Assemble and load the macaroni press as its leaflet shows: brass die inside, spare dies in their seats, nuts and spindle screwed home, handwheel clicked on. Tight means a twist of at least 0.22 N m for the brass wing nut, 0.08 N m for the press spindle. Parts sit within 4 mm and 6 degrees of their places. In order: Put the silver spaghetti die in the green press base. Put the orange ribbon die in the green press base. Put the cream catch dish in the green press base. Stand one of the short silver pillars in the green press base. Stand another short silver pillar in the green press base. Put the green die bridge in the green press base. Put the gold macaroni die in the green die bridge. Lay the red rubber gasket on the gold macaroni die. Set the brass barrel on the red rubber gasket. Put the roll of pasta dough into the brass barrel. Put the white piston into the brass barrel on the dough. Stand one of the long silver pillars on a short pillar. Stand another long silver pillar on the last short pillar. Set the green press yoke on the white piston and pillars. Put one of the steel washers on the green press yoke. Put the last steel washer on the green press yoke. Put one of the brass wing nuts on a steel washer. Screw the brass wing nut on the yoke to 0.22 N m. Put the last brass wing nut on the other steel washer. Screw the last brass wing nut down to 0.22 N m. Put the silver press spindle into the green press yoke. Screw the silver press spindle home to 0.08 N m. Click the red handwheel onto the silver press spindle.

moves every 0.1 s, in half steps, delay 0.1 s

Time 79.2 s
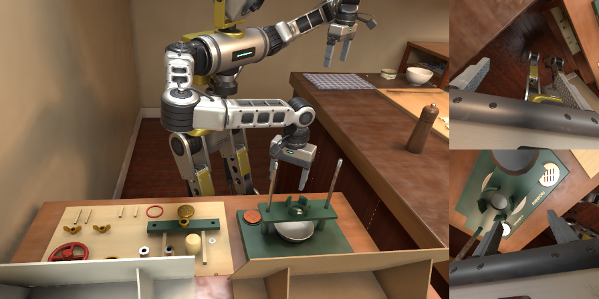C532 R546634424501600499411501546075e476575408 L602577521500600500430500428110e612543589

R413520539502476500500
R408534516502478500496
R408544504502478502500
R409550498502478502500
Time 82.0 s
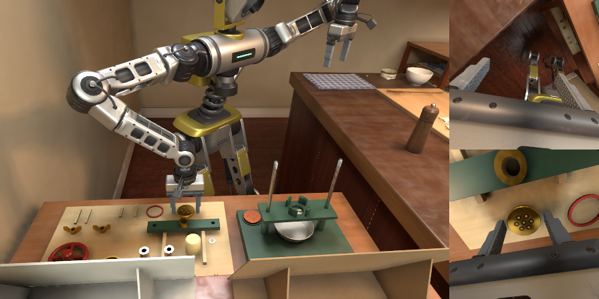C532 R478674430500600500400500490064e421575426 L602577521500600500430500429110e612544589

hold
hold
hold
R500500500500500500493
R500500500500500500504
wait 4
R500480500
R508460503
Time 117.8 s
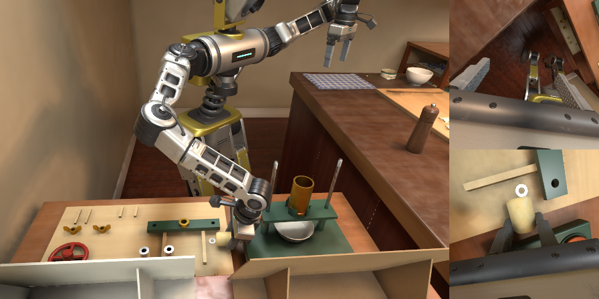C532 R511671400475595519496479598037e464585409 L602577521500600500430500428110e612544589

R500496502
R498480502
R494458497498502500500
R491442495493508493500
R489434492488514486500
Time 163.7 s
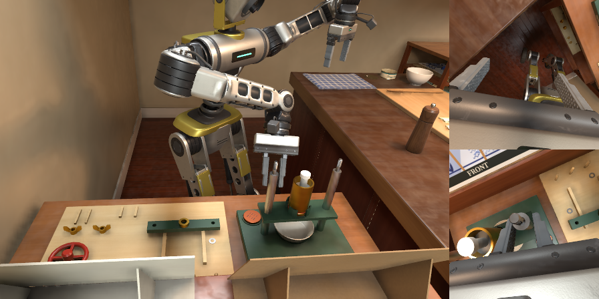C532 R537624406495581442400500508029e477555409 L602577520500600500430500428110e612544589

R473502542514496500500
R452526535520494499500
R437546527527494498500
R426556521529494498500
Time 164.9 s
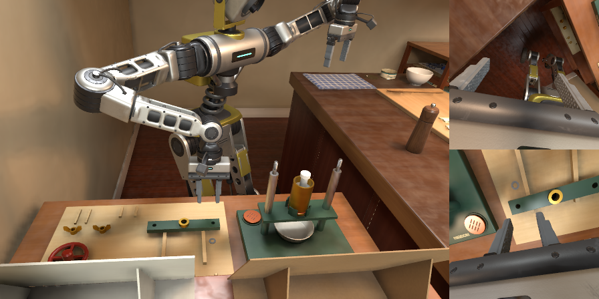C532 R494651416501599486400500494040e427571421 L602577521500600500430500428110e612544589

R430548479518494503503
R446538483514496502500
R463526488510498502500
R481512495
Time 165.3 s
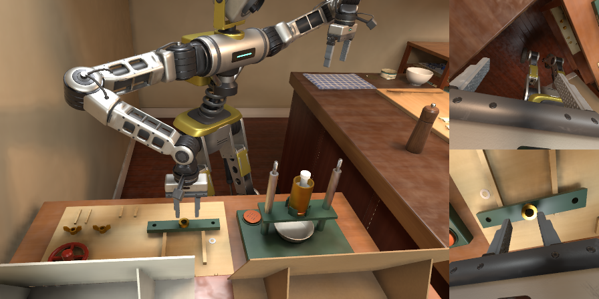C532 R480661412501600498400501491043e418574430 L602577520500600500430500428110e612544589

hold
R500500498
hold
R500500500
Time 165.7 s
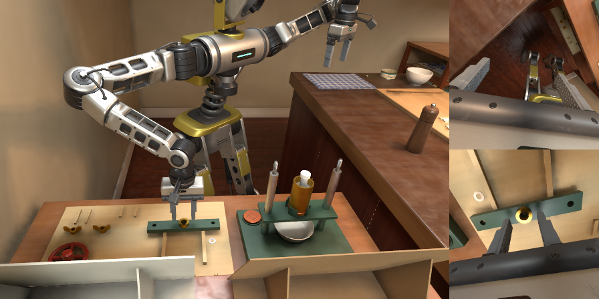C532 R478662411500600499400500491043e417574430 L602577521500600500430500428110e612544589

hold
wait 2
R500512500
R502524500
R502526500
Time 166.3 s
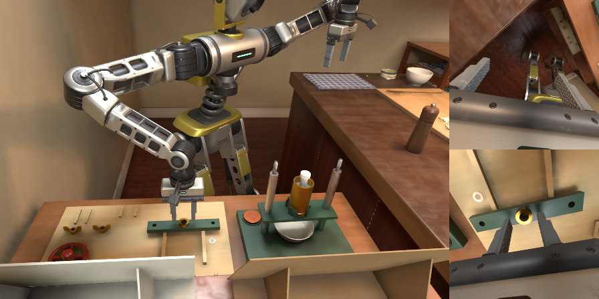C532 R478664411500600499400500491043e417574430 L602577521500600500430500428110e612544589

R500522500
R500514500
R500508500
R500504500
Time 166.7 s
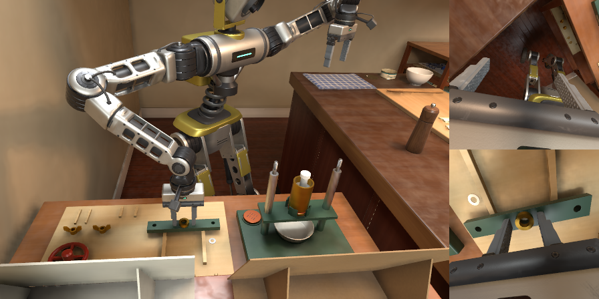C532 R479668411500600499400500491043e420574428 L602577521500600500430500429110e612544589

hold
hold
R500500500500500500479
hold
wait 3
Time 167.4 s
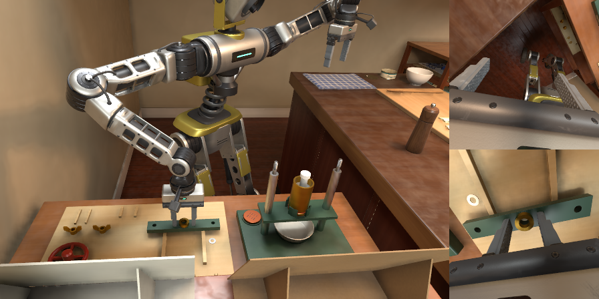C532 R479668411500600499400500491030e420574427 L602577521500600500430500428110e612544589

hold
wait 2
R500480500500500500490
R506458501
R525440506
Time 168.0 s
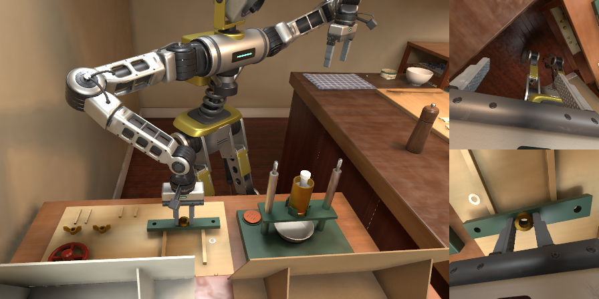C532 R479665411500600499400500491030e419574428 L602577520500600500430500428110e612544589

R545428511
R559422511
R567420512
R569420513
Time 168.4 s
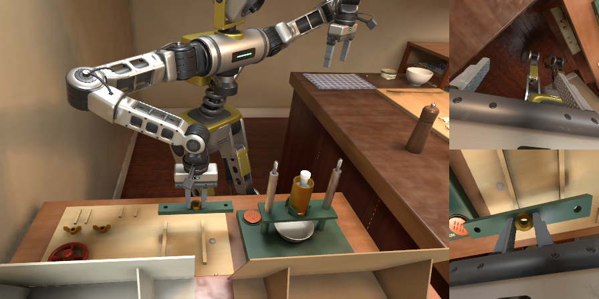C532 R489650413500600499400500491030e420573427 L602577520500600500430500428110e612544589

R569420513
R571420513500498500500
R571420513
R569420511
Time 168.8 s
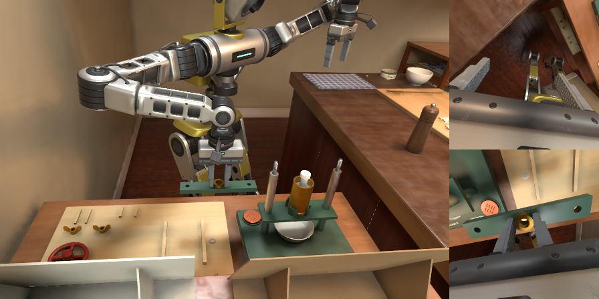C532 R504632416500600499400500490030e431569419 L602577520500600500430500428110e612544589

R569420509
R572420507
R572422503
R573424499e571450489
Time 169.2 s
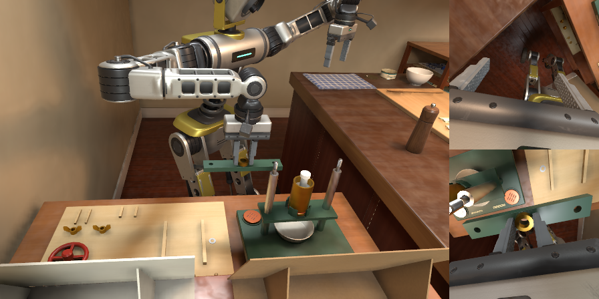C532 R520614418500600499400500490030e446561412 L602577520500600500430500428110e612544589

R576426494500498498500e574446495
R581434486e579458498
R586446479500498500500e587468501
R591468472e586476505
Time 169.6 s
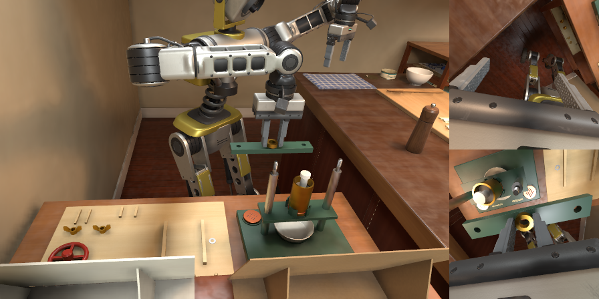C532 R537600416500600500401500489030e463551410 L602577521500600500430500428110e612544589

R592490470
R577508474
R558516479500498498500
R532518487
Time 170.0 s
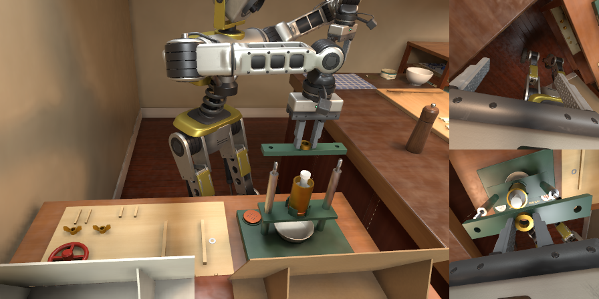C532 R556598410500600500401500488030e485549412 L602577520500600500430500428110e612544589

R511518496
R500512498
hold
hold
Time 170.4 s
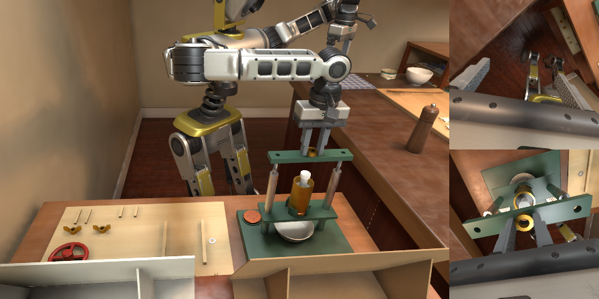C532 R558601409500600500401500488030e486550412 L602577520500600500430500429110e612544589

hold
R500502502
R500508502
R498512500
R498510500
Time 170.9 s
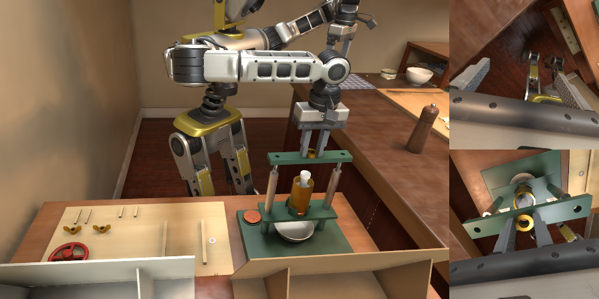C532 R558603409500600500401500488030e486551412 L602577520500600500430500428110e612544589

R500506500
hold
hold
hold
R500508502
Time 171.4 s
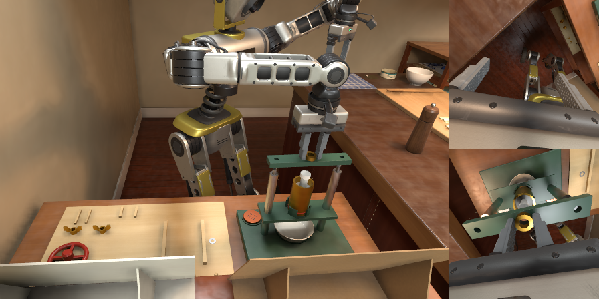C532 R558604409500600500401500488030e486552412 L602577520500600500430500428110e612544589

R500520502
R500526500
R500526500
R500520500
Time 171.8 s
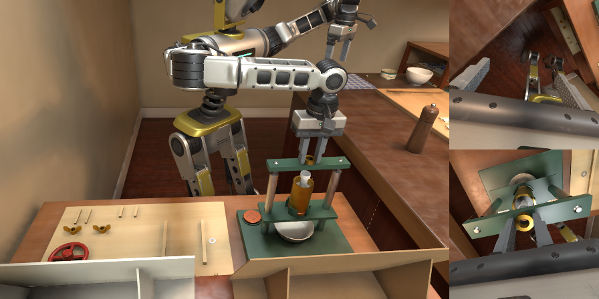C532 R558608409500600500401500488030e486553411 L602577520500600500430500428110e612544589

R500514500
R500506500
hold
hold
